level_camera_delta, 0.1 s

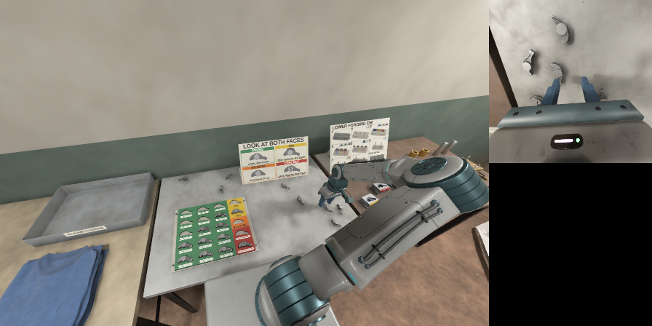R 404 731 490, -2 100 0, -94 -2 -34, 42. Base. Camera 788, 0 68 73, 100 0 0

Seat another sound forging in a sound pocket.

R522504501500484499500 B500500500
